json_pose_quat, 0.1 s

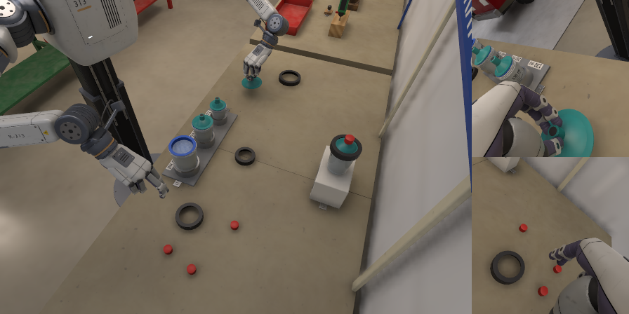R 580 -250 1093, 0 0 -100, 96 29 0, 96, tips 15 -10 124, 24 104 125, 6 105 126, -9 40 66, -21 39 59. L 411 419 984, 0 0 -100, 23 97 0, 9, tips 15 -35 124, 25 -59 126, 6 -58 125, -10 -40 60, -21 -40 54. Base. Camera 1038 -412 1731, -41 47 -78, 76 65 -1
{"right": {"position": [0.580, -0.250, 1.093], "rotation": [0.000, 0.594, 0.805, -0.001], "gripper": 0.096, "thumb": [0.015, -0.010, 0.124], "index": [0.024, 0.104, 0.125], "middle": [0.006, 0.105, 0.126], "ring": [-0.009, 0.040, 0.066], "little": [-0.021, 0.039, 0.059]}, "left": {"position": [0.411, 0.419, 0.984], "rotation": [0.001, 0.117, 0.993, 0.002], "gripper": 0.009, "thumb": [0.015, -0.035, 0.124], "index": [0.025, -0.059, 0.126], "middle": [0.006, -0.058, 0.125], "ring": [-0.010, -0.040, 0.060], "little": [-0.021, -0.040, 0.054]}, "base": [0.000, 0.000, 0.000]}

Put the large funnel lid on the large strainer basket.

{"right": {"thumb": [0.015, -0.011, 0.124], "index": [0.023, 0.105, 0.125]}, "left": {"position": [0.421, 0.368, 1.012], "rotation": [-0.001, 0.125, 0.992, 0.000], "gripper": 0.000, "thumb": [0.017, -0.047, 0.121], "index": [0.023, -0.052, 0.123], "middle": [0.006, -0.053, 0.123], "ring": [-0.010, -0.041, 0.057], "little": [-0.021, -0.040, 0.053]}}
